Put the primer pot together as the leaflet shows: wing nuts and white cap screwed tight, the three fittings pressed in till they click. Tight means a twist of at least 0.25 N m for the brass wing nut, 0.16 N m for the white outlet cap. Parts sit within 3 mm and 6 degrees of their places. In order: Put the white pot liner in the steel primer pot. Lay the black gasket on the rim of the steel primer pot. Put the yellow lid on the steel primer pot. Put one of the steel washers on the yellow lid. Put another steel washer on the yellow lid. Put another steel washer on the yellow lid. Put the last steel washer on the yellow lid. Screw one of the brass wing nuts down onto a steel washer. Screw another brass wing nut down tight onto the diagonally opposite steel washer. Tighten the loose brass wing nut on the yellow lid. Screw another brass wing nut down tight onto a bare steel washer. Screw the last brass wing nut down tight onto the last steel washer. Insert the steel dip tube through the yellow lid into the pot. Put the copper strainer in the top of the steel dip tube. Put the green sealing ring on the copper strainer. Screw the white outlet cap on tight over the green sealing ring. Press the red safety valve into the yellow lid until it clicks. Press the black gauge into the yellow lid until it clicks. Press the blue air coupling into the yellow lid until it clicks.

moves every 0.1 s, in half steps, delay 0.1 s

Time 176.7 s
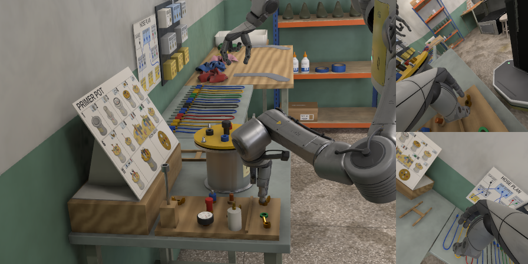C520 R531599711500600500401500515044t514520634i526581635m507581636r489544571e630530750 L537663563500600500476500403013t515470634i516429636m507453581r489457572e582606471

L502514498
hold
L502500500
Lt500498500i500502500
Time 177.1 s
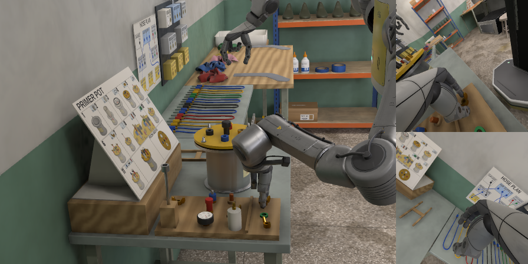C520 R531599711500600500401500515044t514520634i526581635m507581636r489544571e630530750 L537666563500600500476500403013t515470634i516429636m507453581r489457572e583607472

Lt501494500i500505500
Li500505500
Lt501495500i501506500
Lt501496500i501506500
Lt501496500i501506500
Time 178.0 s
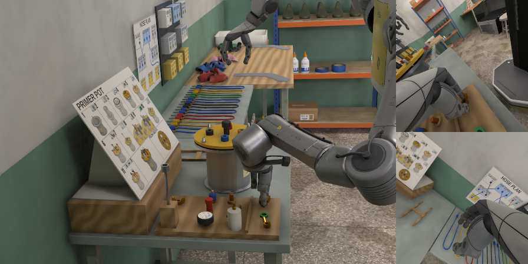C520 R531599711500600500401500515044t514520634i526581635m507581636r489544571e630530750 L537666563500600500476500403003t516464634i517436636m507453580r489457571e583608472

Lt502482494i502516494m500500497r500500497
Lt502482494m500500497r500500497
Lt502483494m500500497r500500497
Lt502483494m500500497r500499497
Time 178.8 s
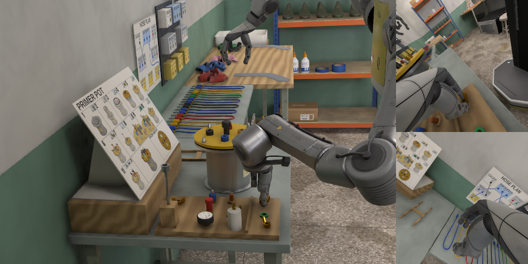C520 R531599711500600500401500515044t514520634i526581635m507581636r489544571e630530750 L537666563500600500476500403002t516463634i517436635m507452572r489456563e583607472

L498460502t502483495m500499497r500499499
L496454506500496500500t502483495r500498499
L489444511500494500500t502483494
L485436517500492500500t502484494
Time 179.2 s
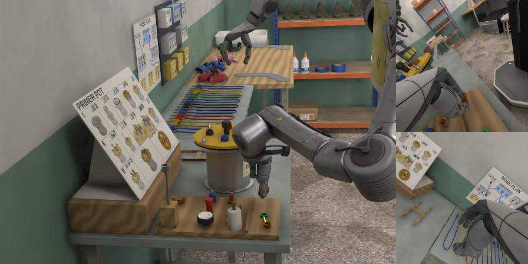C520 R531599711500600500401500515044t514520634i526581635m507581636r489544571e630530750 L536658563500600500478500403003t516463634i517436635m507452568r489454561e581604471

L479428523500488500500t502484494
L475424527500486500500t501484495
L476430529500486500500t501484495
L478442529500486500500t501484495
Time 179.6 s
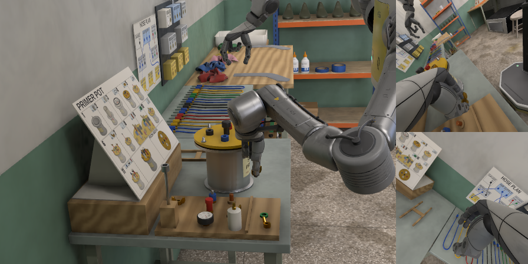C520 R531599711500600500401500515044t514520634i526581635m507581636r489544571e630530750 L532644568500600499486499401003t516463634i517436635m507451568r489453560e574600472

L480448531502484500500t501483494
L480450533502484500500t501483494
L478452537500482500500t501484495
L478456541500480500500t501484495
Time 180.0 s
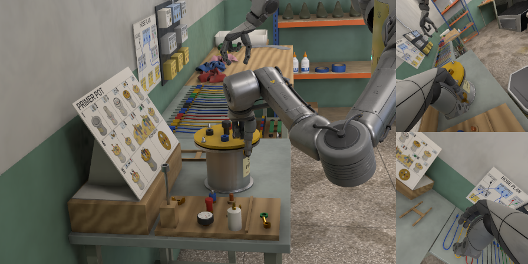C520 R531599711500600500401500515044t514520634i526581635m507581636r489544571e630530750 L527632575500600500497500400003t516463634i517436635m507451568r489453560e567598477

L475458547500476502500t501484495
L475460551500474502500t501483494
L475462557502472500500t501483494
L473464561502470500500t501484494
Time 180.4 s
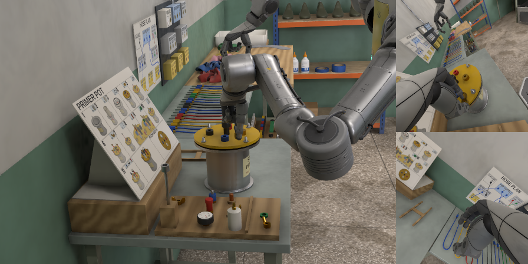C520 R531599711500600500401500515044t514520634i526581635m507581636r489544571e630530750 L521623585500600499514499401003t516463634i517436635m507451568r489453560e559598485

L473468563500468502500t501484495
L473472563500468502500t501484495e462514574
L471480563500468502500t501484495
L470484565502466502500t501484495
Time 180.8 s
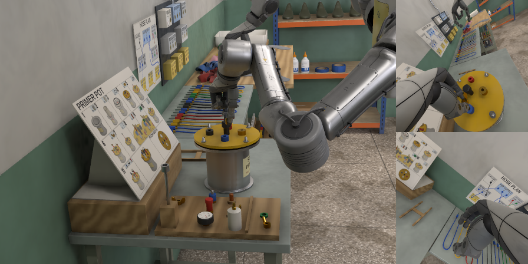C520 R531599711500600500401500515044t514520634i526581635m507581636r489544571e630530750 L514617599501600499537499407003t516463634i517436635m507451568r489453560e550600499

L470492565502464502500t501484494
L471500561500466502500t501484494
L471506561500466502500t501484495
L473512561500466502500t501484495
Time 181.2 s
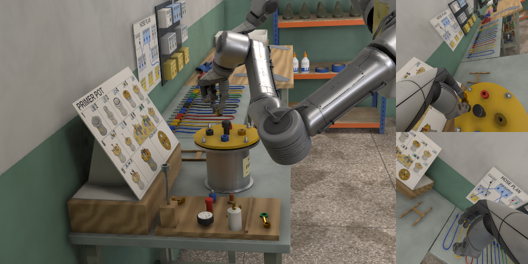C520 R531599711500600500401500515044t514520634i526581635m507581636r489544571e630530750 L507615613501600500559499419003t516463634i517436635m507451568r489453560e544602515

L477518551500470504500t501484495
L482520537500478504500t501484495
L489522521500486502500t501484495
L495522510500492502500t501484495
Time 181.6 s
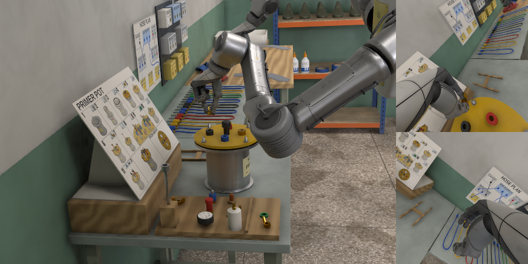C520 R531599711500600500401500515044t514520634i526581635m507581636r489544571e630530750 L502618624500600500575500434003t516463634i517436635m507451568r489453560e542604529

L500516502t501484495
Lt501484494
L502498498t501484494
Lt501484494
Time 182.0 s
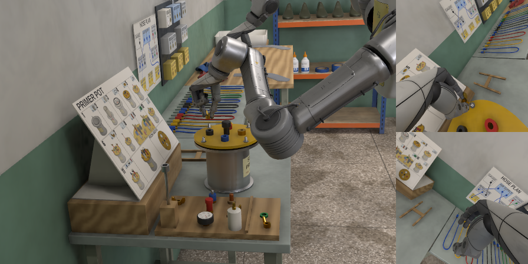C520 R531599711499600500401499515044t514520634i526581635m507581636r489544571e630530750 L501622626500600499577500437003t516463634i517436635m507451568r489453560e543606531

L502498498t501484495
L502502498500498500500t501484495
L504504498t501484495
L504506500t501484495
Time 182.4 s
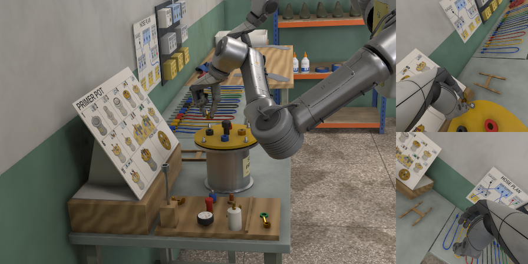C520 R531599711500600500401500515044t514520634i526581635m507581636r489544571e630530750 L501622626500600499578500437003t516463634i517436635m507451568r489453560e543606532

L504508500502500500500t501484495
L504508500t501484495
L502508498t501484495
L502510498t501484495
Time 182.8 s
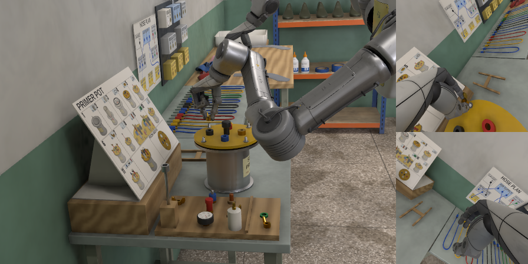C520 R531599711500600500401500515044t514520634i526581635m507581636r489544571e630530750 L501624627500600500578500437003t516463634i517436635m507451568r489453560e544607532

L502510496t501484495
L502508498t501484495
L502506498t501484495
L502506498t501484494
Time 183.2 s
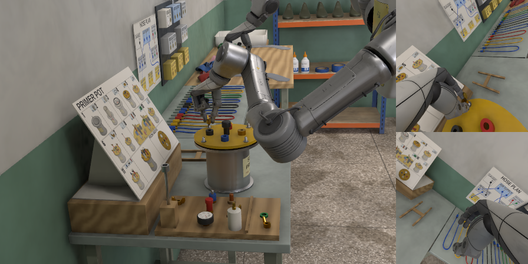C520 R531599711500600500401500515044t514520634i526581635m507581636r489544571e630530750 L501626627500600500578500437003t516463634i517436635m507451568r489453560e545608531

L502508496t501484494
L502508496t501484495
L502506498t501484495i503517494
Lt501484495
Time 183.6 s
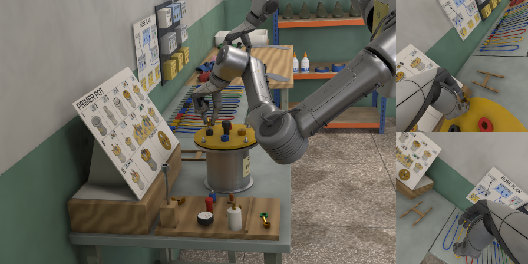C520 R531599711500600500401500515044t514520634i526581635m507581636r489544571e630530750 L501628627500600500578500437003t516463634i517436635m507451568r489453560e545609531

Lt501483495
Lt501483494
L502500498t501483494
Lt501487496i502513496
L500498500t500496499i501504499
L498496502t500501500i500499500
L498496502
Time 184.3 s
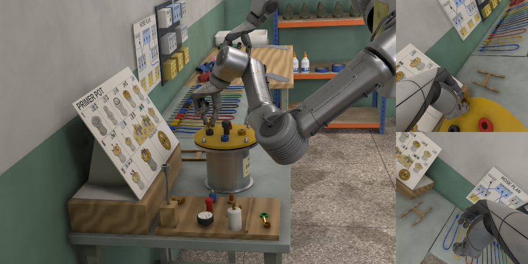C520 R531599711499600500401499515044t514520634i526581635m507581636r489544571e630530750 L501628627500600500578500437004t516464634i517436636m507451568r489453560e545610531

L498494504t500500499
L496494504i500498500
L496494502t500500499i499497500
L498494502t500502499i499493500m500501503r500502503
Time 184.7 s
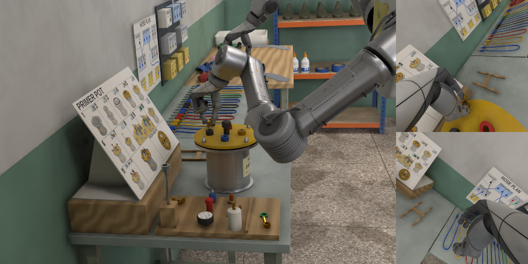C520 R531599711500600500401500515044t514520634i526581635m507581636r489544571e630530750 L500628628500600500578500437010t515470635i517435635m507451568r489453560e545609532

L496494500t499505499i499491500m500502505r500503507
L486496495t499507499i500490500m500501508r500503507
L478498491r500501507
L472498491t500504500m500499504
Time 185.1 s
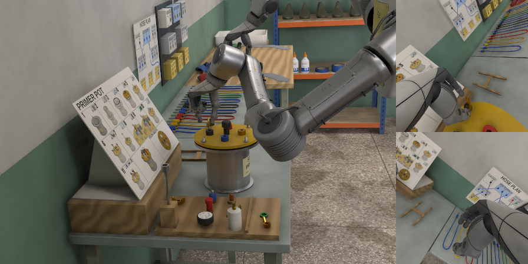C520 R531599711499600500401499515044t514520634i526581635m507581636r489544571e630530750 L498627628500600500578500437022t514477634i516424635m507453575r489456567e544608533

L470498494m500500502r500500503
L474498503t500498500m500500502
L479498511500500500500t501496500m500500502
L489498515t501494500m500500502r500500501
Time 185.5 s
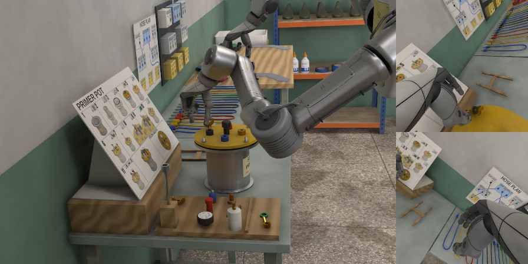C520 R531599711499600500401499515044t514520634i526581635m507581636r489544571e630530750 L493627628500600500578500437029t513483634i517422635m507453578r489456571e543606534

L497498518t501492500m500500502
L507498520t502491499
L513498519t502491499
L521498517t502491499
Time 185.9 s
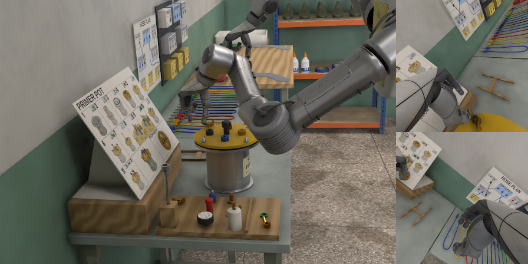C520 R531599711500600500401500515044t514520634i526581635m507581636r489544571e630530750 L492627632500600500578500437025t514479634i517422635m507453580r489456571e542605537

L527498513
L532498508
L534500504
L532500496
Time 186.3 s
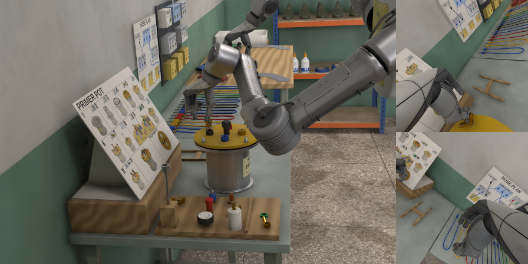C520 R531599711500600500401500515044t514520634i526581635m507581636r489544571e630530750 L496627635500600500578500437016t515470633i517422635m507453580r489456571e543606539

L525500487t499504501
L517500479t499506501
L509500476t499508501
L499500474t498509501
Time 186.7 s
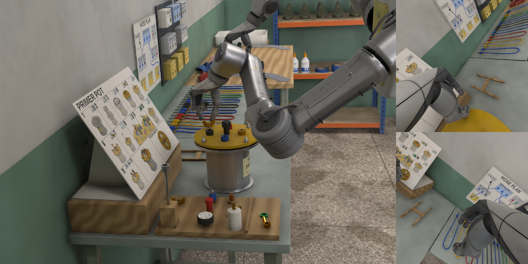C520 R531599711500600500401500515044t514520634i526581635m507581636r489544571e630530750 L501627633500600500578500437015t516469633i517422635m507453580r489456571e544608537

L491500475t498510502
L483500477t498510502
L477500479t498511501
L473502485
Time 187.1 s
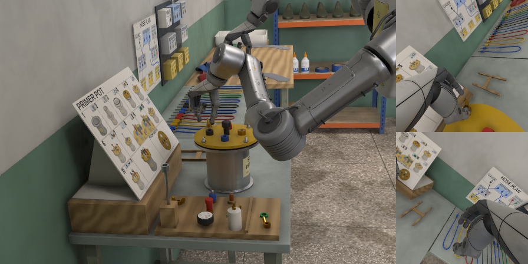C520 R531599711499600500401499515044t514520634i526581635m507581636r489544571e630530750 L499627629500600500578500437022t514475634i517422635m507453580r489456571e544608534

L470500492t499504500
L474498501t500499500
L479498509t501496500
L487498515t501494500
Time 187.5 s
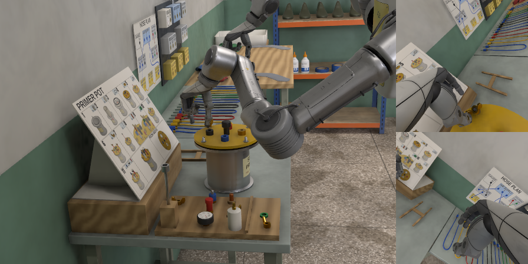C520 R531599711500600500401500515044t514520634i526581635m507581636r489544571e630530750 L493628628501600500578499438031t513485635i517422635m507453580r489456571e543607534

L495498518t501492500
L503498518t502490499
L511498519t502490499e497494516
L519498517t502490499
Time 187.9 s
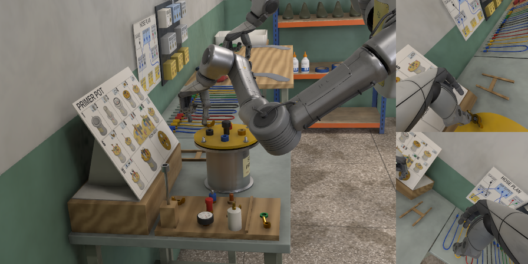C520 R531599711500600500401500515044t514520634i526581635m507581636r489544571e630530750 L492628632500600500578499437028t513482635i517422635m507453580r489456571e542606537

L527496517t502491499
L531498512
L534498506
L532500498
